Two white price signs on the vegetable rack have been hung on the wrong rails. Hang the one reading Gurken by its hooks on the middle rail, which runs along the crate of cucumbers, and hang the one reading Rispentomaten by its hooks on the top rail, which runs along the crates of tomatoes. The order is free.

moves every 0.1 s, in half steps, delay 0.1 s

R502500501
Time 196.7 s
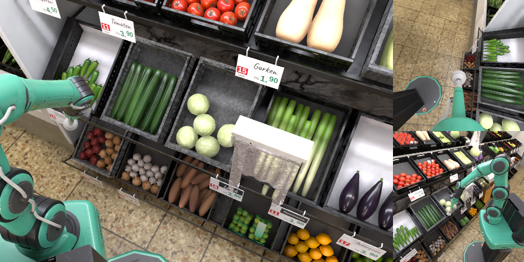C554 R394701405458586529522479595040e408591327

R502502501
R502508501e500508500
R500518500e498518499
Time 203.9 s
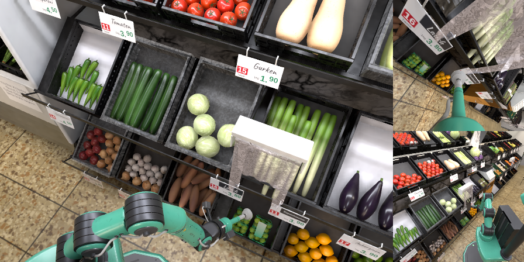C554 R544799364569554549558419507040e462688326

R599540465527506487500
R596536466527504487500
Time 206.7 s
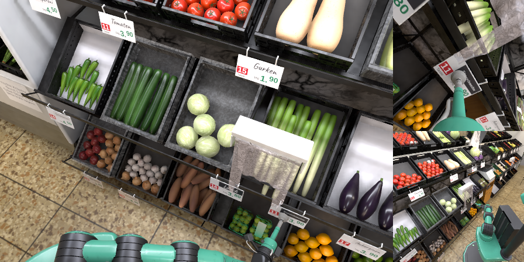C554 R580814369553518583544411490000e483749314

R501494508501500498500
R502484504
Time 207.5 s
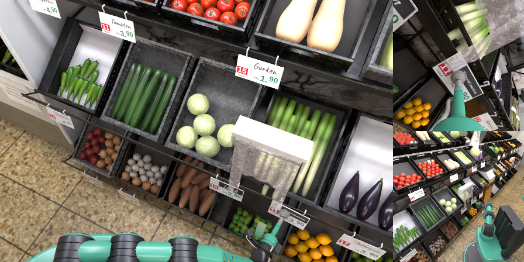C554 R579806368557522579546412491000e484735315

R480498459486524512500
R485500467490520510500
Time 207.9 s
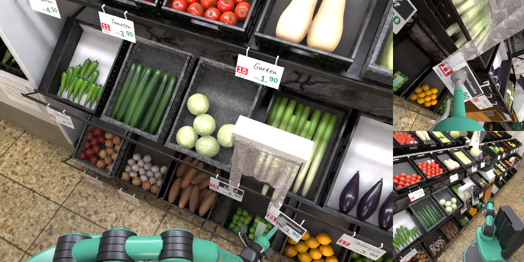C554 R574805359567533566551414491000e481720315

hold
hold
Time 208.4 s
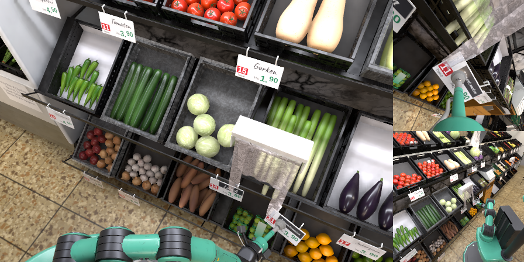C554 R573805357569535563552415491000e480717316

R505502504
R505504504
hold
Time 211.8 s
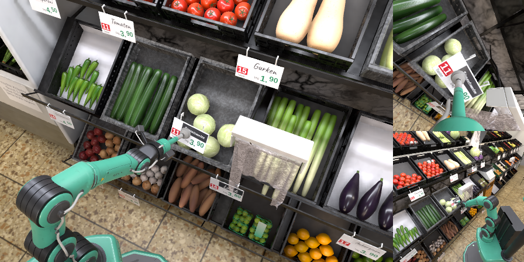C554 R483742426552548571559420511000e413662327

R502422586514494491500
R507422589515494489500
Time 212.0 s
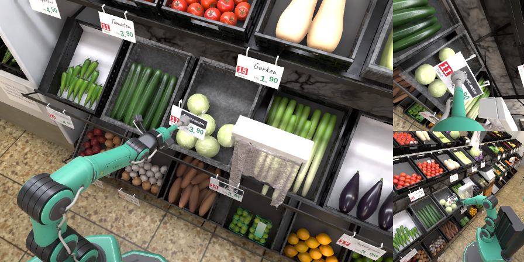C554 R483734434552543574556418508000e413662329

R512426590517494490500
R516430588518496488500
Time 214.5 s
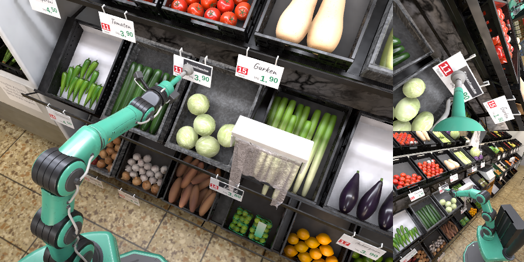C554 R488699462551521583545411495000e419656343

R502462504e490454483
R502464504e490454483
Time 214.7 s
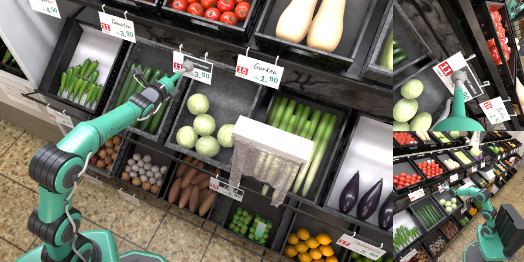C554 R488695462551522583545411495000e419652343

R502464504e490454483
R502462504e491454481
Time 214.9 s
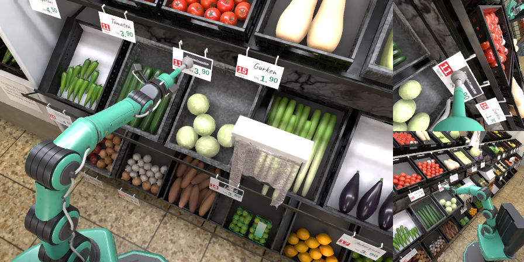C554 R488691462551521583545411495000e419648343

R502464504e491454481
R502464504e491454481
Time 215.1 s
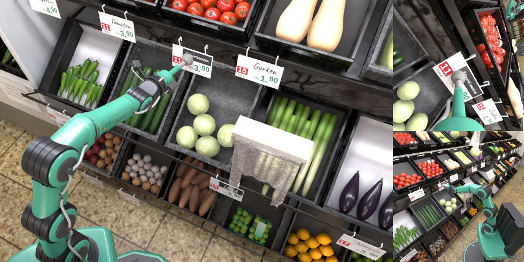C554 R488687462551522583545411495000e419644343

R502466504e490454483
R504472505e492456484
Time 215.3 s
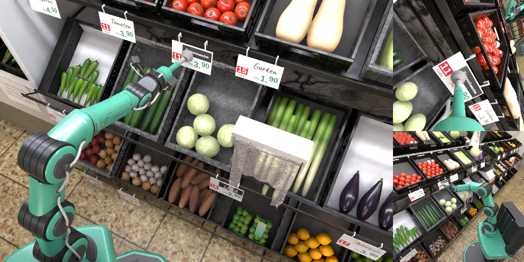C554 R488683462551521583545411495000e419640343

R504484505e493464485
hold
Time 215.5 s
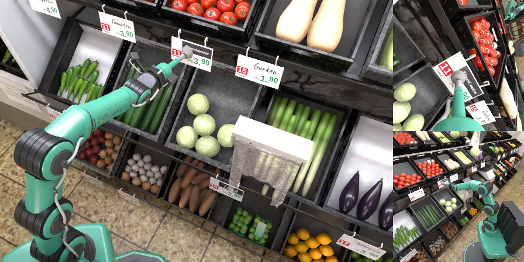C554 R488680462551522583545411495000e419637343

R502502504
hold
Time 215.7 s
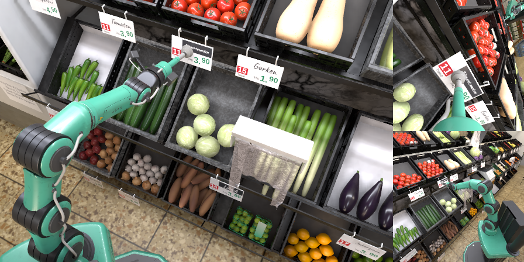C554 R488679462551522583545411495000e420635344

hold
R509500519499500502500
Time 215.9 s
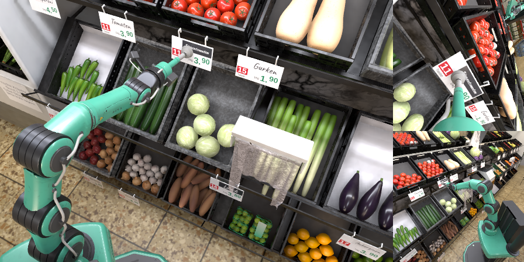C554 R488679462551522583545411495000e420635344

R517500534
R521502540499498502500
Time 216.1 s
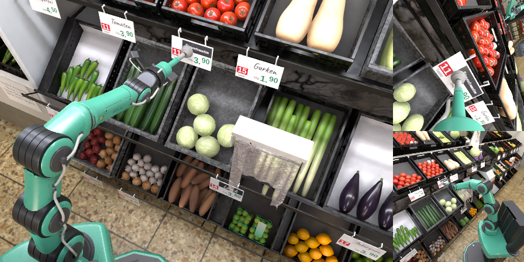C554 R488679463551522583546411495000e420635344

R517504534
R513506527
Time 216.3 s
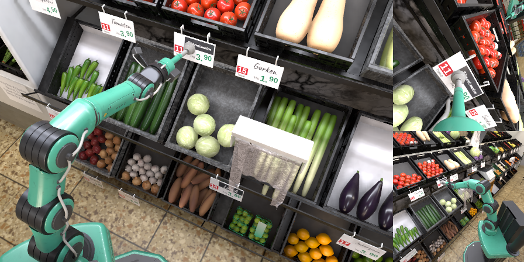C554 R490680467550523583546411496000e422637347

R509510519
R505516511
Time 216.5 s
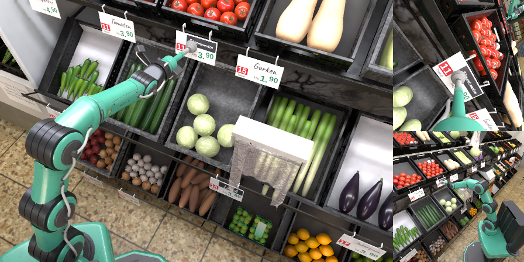C554 R492680469550523584546411496000e423638349

R503526510
R504532508
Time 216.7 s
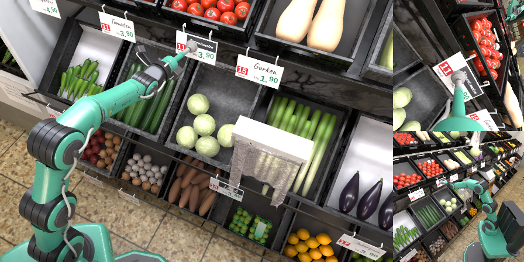C554 R492681470550522584546411496000e424639350

R504530508
hold
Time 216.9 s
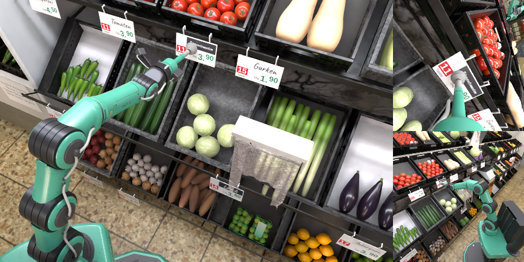C554 R491683470550522584546411496000e424639351

R505508506
hold
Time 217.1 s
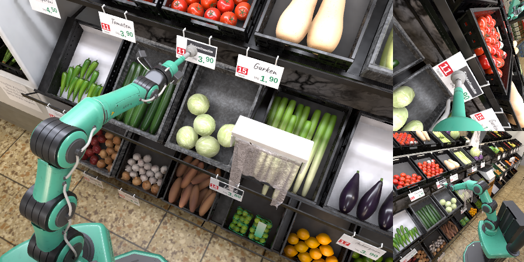C554 R491685470550522584546411496000e424640351

hold
R504504505499500502530
hold
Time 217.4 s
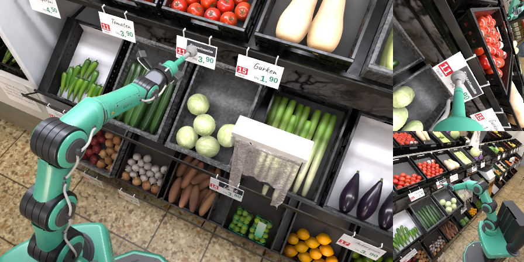C554 R491685470550522584546411496000e424640351

hold
hold
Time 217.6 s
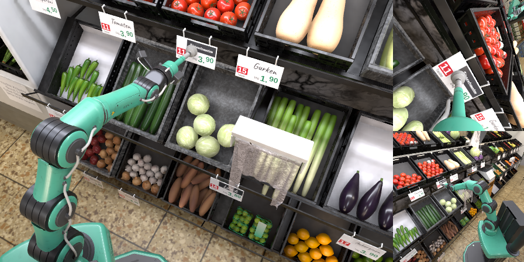C554 R491685470550522584546411496040e424640351

R497496490
R493486463500500497500
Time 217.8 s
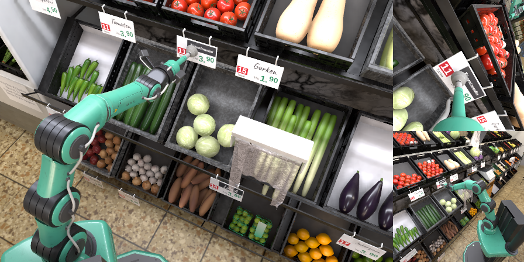C554 R493687472550523584547412496040e424639350

R498486442498500496500
R513488421495496489500
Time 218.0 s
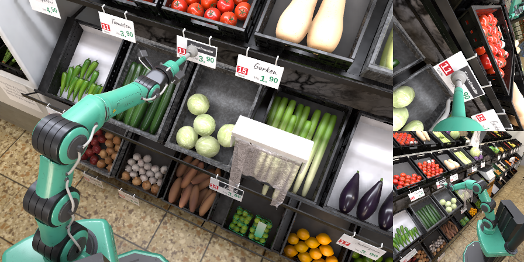C554 R492686469550522584546411496040e423638348

R532488407493494483500
R557488408489490475500
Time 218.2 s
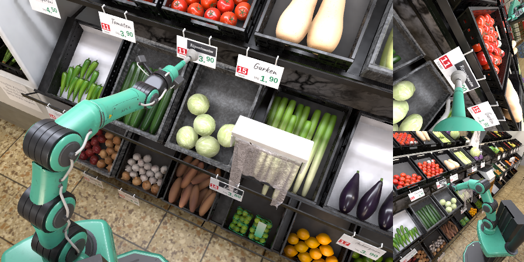C554 R493684461550522584543410498040e421635342

R575490416487488471500
R590496430486488468500
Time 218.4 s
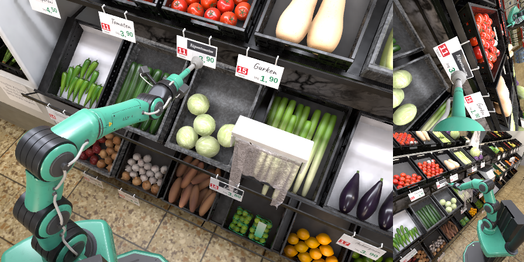C554 R498683451549520585535406502040e421633337

R597498441486488468500
R603500453488490469500
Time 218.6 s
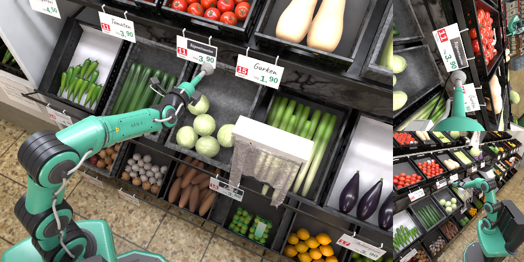C554 R507682443547519586524403508040e424633335

R605502460490492473500
R603506466492494477500
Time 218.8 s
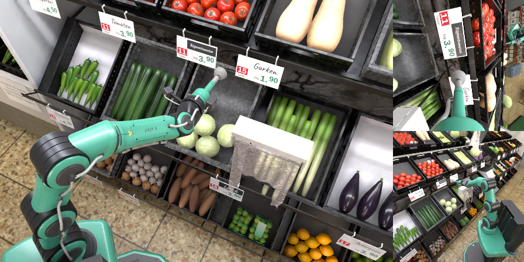C554 R517682438545518587513402513040e429635335

R599506473494494484500
R578506480495496489500
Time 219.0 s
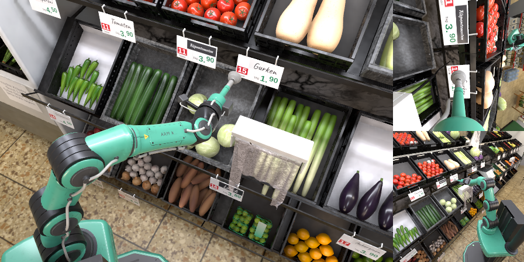C554 R528683434545517588505402517040e436638336

R554506487499500494500
R524502495
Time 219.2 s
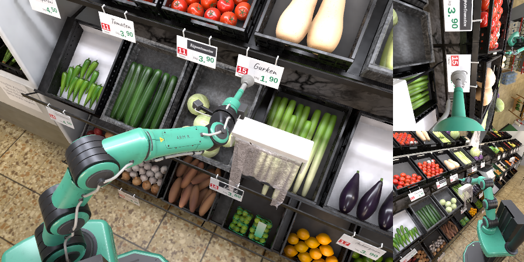C554 R537684432543517588501402519040e443641336

R506500499
hold
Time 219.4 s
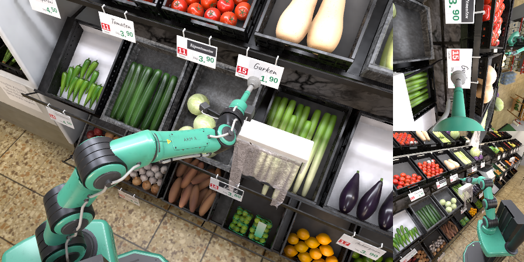C554 R541685431544517588500402519040e445643337

hold
hold
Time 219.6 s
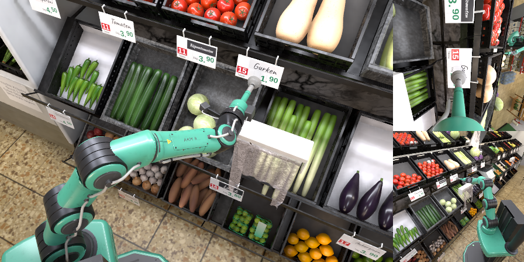C554 R541684431544516588500402518040e445643337

hold
R496498499
R494496498
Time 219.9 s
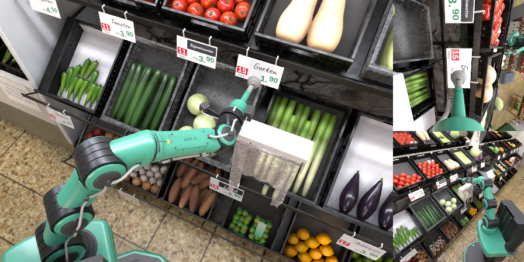C554 R541684431544516588500402518040e445643337

R494496498
R496496499
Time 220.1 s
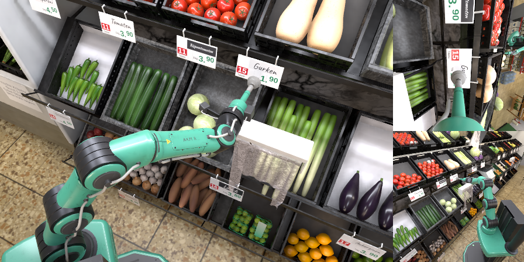C554 R540684431544516588500402518040e445642337

hold
hold
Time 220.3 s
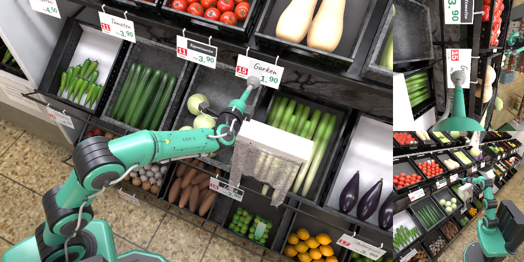C554 R540684431544516588500402518040e444642337

R505502521500498500460
R512506541
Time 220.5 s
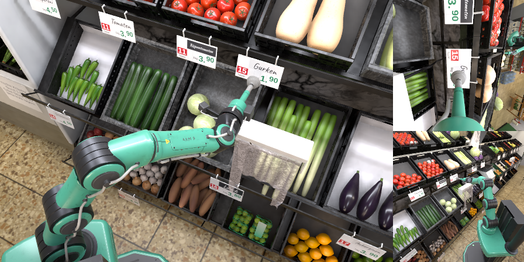C554 R540684431544516588500402518040e444642337

R517510552498498499500
R518508550
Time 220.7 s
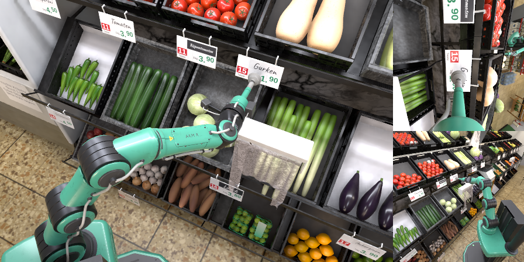C554 R542685436543517589500402519000e446644339

R515504541
R512502528
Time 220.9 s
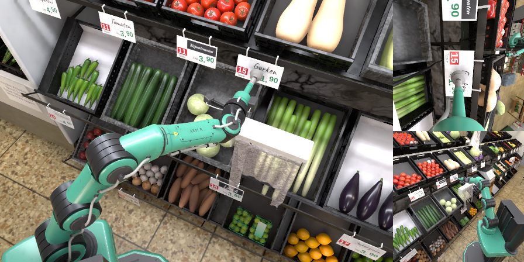C554 R544686441543517589499402519000e449647342

R505500514
R501496506
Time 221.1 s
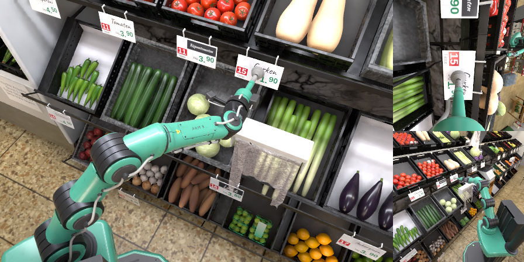C554 R545686443543517589499402519000e451649344

R503488512
R506476512500498500500
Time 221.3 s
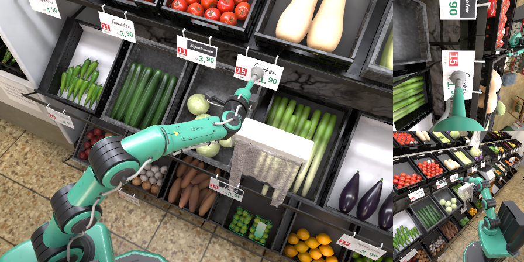C554 R544685442543517589499402519000e451650345

R503470502
R498470489499500502500
